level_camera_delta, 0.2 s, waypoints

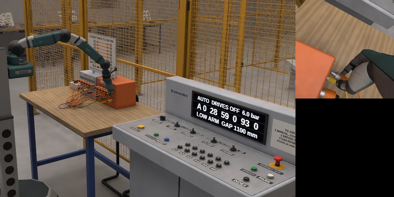R -280 841 3000, -13 80 59, 33 59 -74, 6, tips 15 33 124, 15 62 126, 7 45 62. Base. Camera 1824, 0 28 96, 100 -2 0

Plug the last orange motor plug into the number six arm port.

R499499500499493502494t501512496i502487496m500500500 B500500500
